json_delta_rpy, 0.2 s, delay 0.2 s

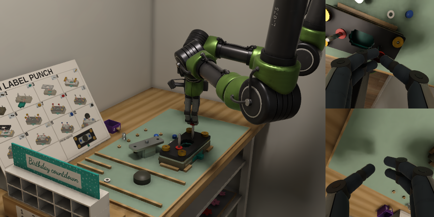R 525 -231 111, 0 1 -100, -65 76 0, 15, tips 0 -17 145, 12 15 146, -12 16 146. L 415 -56 120, -1 -1 -100, 26 -97 1, 2, tips 0 9 144, 12 -10 146, -12 -10 146. Base. Camera -110 1019 630, 48 -80 -37, -85 -52 2

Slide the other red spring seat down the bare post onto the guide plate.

{"left": {"position": {"x": 0.0, "y": -0.7, "z": -19.8}, "grip": 0.00}}
